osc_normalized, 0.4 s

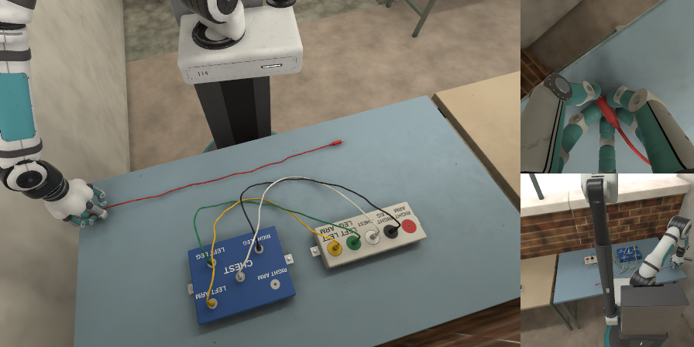R 448 -408 846, 2 -4 -100, -22 98 -4, 26, tips 0 -25 146, 12 -3 147, 11 14 147, -12 17 146, -14 -4 147. Base. Camera 731 74 1522, -46 0 -89, 9 99 -5

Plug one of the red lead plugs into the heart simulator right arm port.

[0.014, 0.033, 0.184, -0.073, -0.078, 0.014, 0.96, 0.000, 0.147, -0.088, -0.185, 0.060, -0.164, -0.111, -0.153, -0.143, 0.115, -0.155, -0.132, 0.186, 0.056, -0.155, 0.000, 0.000, 0.000]
